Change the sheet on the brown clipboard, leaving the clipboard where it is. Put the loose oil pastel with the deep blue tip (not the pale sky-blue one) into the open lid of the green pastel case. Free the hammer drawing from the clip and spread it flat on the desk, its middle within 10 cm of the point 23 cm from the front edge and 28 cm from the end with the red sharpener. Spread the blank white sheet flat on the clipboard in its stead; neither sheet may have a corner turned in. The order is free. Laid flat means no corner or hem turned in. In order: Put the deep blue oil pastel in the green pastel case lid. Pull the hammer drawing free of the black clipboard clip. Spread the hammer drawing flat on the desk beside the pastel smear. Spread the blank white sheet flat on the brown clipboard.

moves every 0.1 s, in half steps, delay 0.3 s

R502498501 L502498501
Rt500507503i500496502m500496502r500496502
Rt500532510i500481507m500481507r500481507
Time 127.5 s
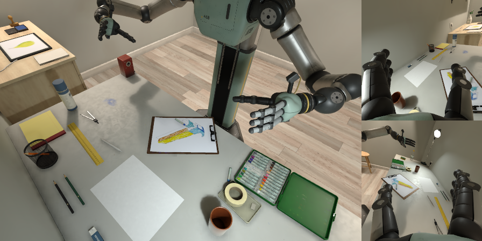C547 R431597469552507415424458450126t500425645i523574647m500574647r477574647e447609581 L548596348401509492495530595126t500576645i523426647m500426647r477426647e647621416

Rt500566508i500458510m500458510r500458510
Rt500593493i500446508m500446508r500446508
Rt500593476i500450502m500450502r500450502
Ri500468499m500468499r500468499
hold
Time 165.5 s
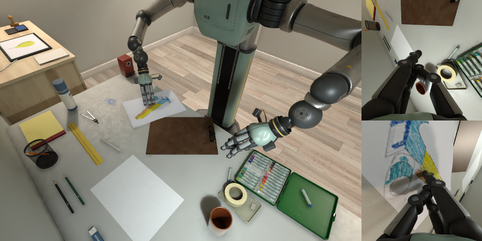C547 R459678453517577438521436426000t500526638i523510656m500535657r477508656e445612572 L547636342436577505577564503000t500478637i523491655m500469657r477491655e647566389

Rt500514489r500502500 Lt500492493m500515498
Rm500477499 Lt500490492m500512499
Rt500513490m500478499r500503500 Lt500491492m500516498
Rt500513491i500498499r500503499 Lm500513499
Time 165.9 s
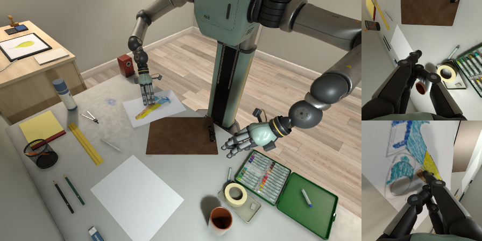C547 R459678453516577438521436426000t500526639i523510656m500536657r477509656e445612572 L547636342436577505577564503000t500477637i523491655m500469656r477491655e647566389

Rt500513490m500475498 Lt500493493m500513500
R503508502t500514490m500474498r500503499 Lm500512500
R501506503t500513490i500496499r500500498 Lt500491491m500514499
R501506503i500496499m500476499r500498498 Lt500491492m500513499
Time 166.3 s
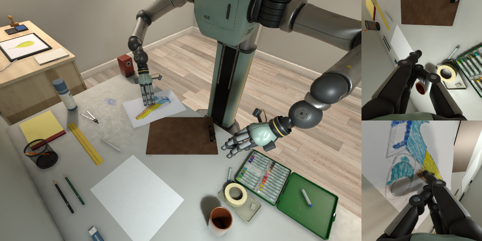C547 R459679453517577438521436426000t500526640i523511656m500538658r477511656e445612572 L547636342436577505577564503000t500477637i523491655m500469656r477491655e647566389

R494508503t500510492r500498499 Lt500490492m500514498
R482508508r500501502 Lt500492494m500514498
R468508511m500473499 Lm500513498
R454508515t500512491i500491498r500497501 Lt500491493m500516497
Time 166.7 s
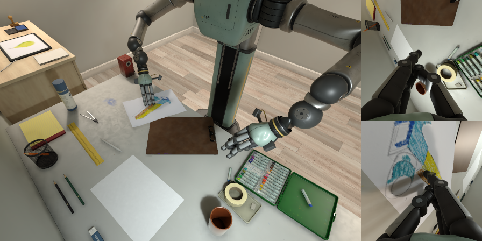C547 R459679453517577438520436426000t500527639i523513656m500539657r477512654e445612572 L547636342436577505577564503000t500477637i523491655m500468657r477491655e647566389

R444508521i500490498r500491499 Lt500492493m500513499
R440508523i500489498r500489498 Lt500491492
R441510521t500512491i500488498r500487497 Lt500493493
R441510521i500490498r500487497 Lm500518498
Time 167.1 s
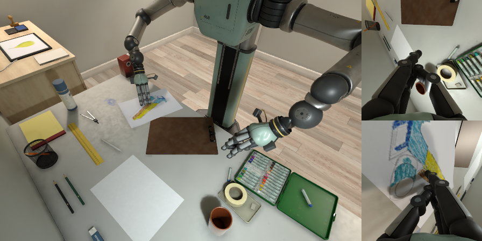C547 R451679455517577438520436426000t500525641i523515656m500538658r477517657e444611573 L547636342436577505577564503000t500476637i523491655m500469656r477491655e647566389

R440512523i500488497r500489498 Lt500492492m500514499
R440512523i500489498r500488497 L499498502t500493494m500517498
R442512524i500488497r500489497 Lm500513499
R446510522 Lt500492494
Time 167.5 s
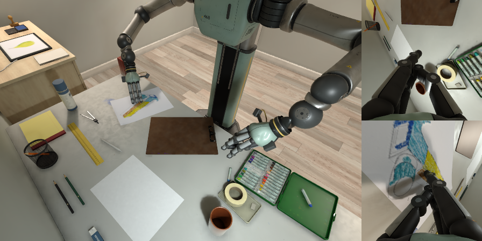C547 R439679458517576438521435427000t500525641i523513656m500538658r477514656e443607574 L547636342436577505577564503000t500476637i523491655m500469656r477491655e647566389

R457512519i500490497r500488497 Lt500492493
R470512515i500490497r500487496 Lt500489490m500517498
R481512512i500489497r500487496 Lt500493494m500513499
Ri500487496r500486496 Lt500492493m500514499
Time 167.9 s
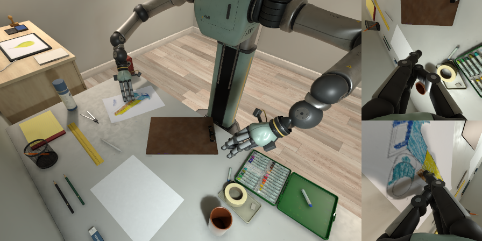C547 R429679461517576438521435427000t500525641i523512656m500538658r477512656e442605574 L547636342436577505577564503000t500477637i523491655m500468656r477491655e647566389

Lm500517497
Lt500490491m500513498
Lt500493494m500514498
Lt500492494m500513499
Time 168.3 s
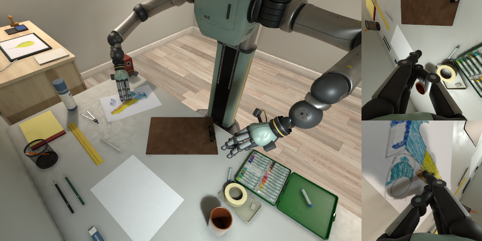C547 R424679462517576437521435427000t500525641i523510655m500538658r477509655e441604574 L547636342436577505577564503000t500476637i523491655m500468656r477491655e647566389

R499512509 Lt500493494
R499510509 L495498501
R500502507 L489498498t500492493m500514500
R502494508i500490497 L482496494t500493493
R504480500501500498500i500491498r500492498 L476496490498498499500t500494494m500518498
R507462488500504496500i500496499r500496499 L469496489t500493493m500517498
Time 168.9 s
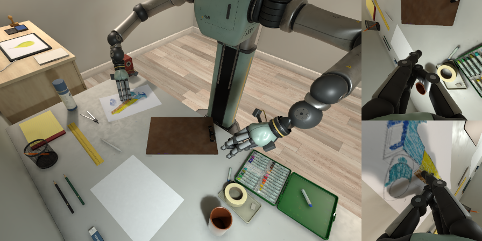C547 R424679463517576438521435426000t500525641i523507655m500538658r477508655e441604574 L546636341436577505577564503000t500475636i523491655m500468656r477491655e647566389

R513444470501508491500i500505502r500505502 L464496486498498499500t500492493m500514498e467494476
R521432448502514485500i500509502r500509502 L457498482498496499500t500493494e459488479
R529430427500520479500i500509502r500509502 L452496479t500492493m500517497e455492474
R535440412499524474500t500511492m500475498 L450496475497496501500m500513499
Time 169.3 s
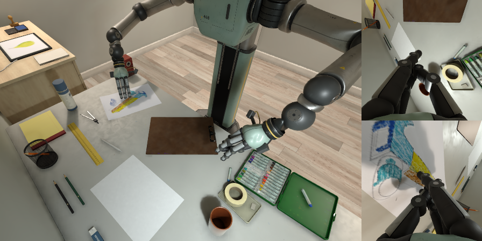C547 R425674462517577438519436426000t500525641i523499653m500538658r477499653e440603574 L541636339436577504577564503000t500477637i523491655m500469656r477491655e643567386

R540458400499528469500m500476497 L449496477497496501500t500490491
R543476391499532467500t500510493i500502501 L446496478497496501500t500493493
R545486387500532468500 L447496476497496501500t500493494
R545484387500532468500t500508493 L446496478497496501500t500492493
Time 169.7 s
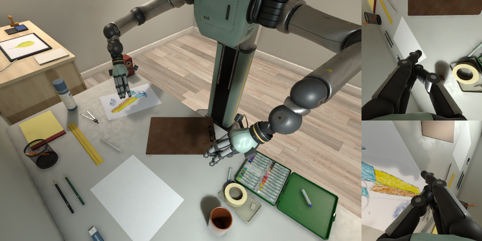C547 R432659444520574435494435424000t500525640i523508655m500537658r477508655e438606564 L530635333436577501577564505000t500476636i523491655m500468656r477491655e634565381

R544476389499532467500t500507493m500477498 L448496479498496499500t500492494
R546466390499532467500 L448496479498496499500t500493495
R545460392499532469500t500508491m500478499 L448496479497496501500t500492494
R542458392499532469500t500509490m500480499 L446494478497496501500t500493494
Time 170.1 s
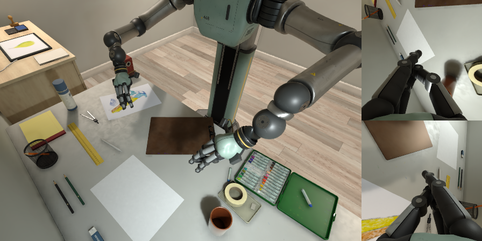C547 R441656419521569431461441429000t500527639i523510656m500536657r477509655e439614544 L518635328436577499577564506000t500476636i523491655m500468656r477491655e623565377

R545456392499532467500t500510489m500480499 L447494476497496501500t500490491m500518497
R544456393498532468500t500509489m500482500e533490404 L450496478497496501500t500494495
R543454395499530469500t500508490 L454496483498496499500t500493494m500514498
R544454393499530469500t500508491m500482500 L460494486498496499500t500494495m500513499
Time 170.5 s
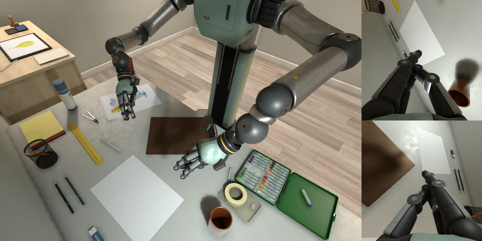C547 R451647394520564426432454442000t500525639i523509656m500535657r477509655e445617522 L506634322436577496577564507000t500475636i523491655m500467656r477491655e611565374

R543458398499530469500t500509491m500483499 L466496487t500493494
R540458403498530471500t500511490m500486499 L473496491
R532464421499524478500m500491499 L480496495499498502500m500514500
R523474449499516486500m500491499 L488496497t500493493
